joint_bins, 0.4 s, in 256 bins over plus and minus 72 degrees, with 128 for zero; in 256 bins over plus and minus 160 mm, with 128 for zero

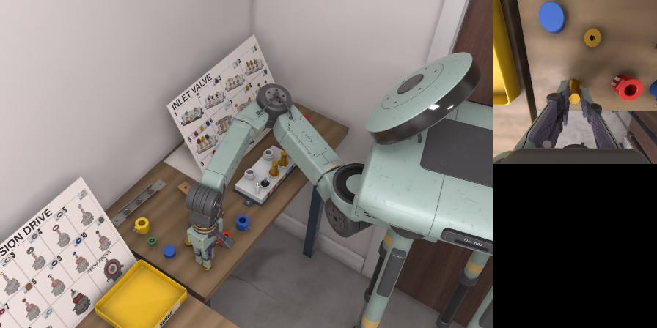R joints 39 105 -83 127 -75 87 -77, 565 167 804, 0 0 -100, -25 -97 0, 17. Torso joints 549. Base. Camera 175 967 2178, 22 -63 -75, -94 -35 2

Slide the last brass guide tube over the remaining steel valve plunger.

134 132 139 127 138 135 124 17 128 128 128 128
